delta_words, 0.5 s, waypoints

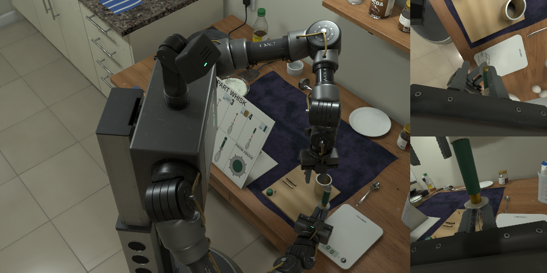R 336 1411 964, 47 2 88, 88 1 -47, 13. L 302 1315 1007, -1 100 -2, 100 1 4, 35. Base. Camera 1570, -3 74 67, 100 4 0

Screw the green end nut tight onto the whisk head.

R right 0 close 13 L left 71 down 95 away 69 tipaway 1 cw 36 tipright 1 B500500500
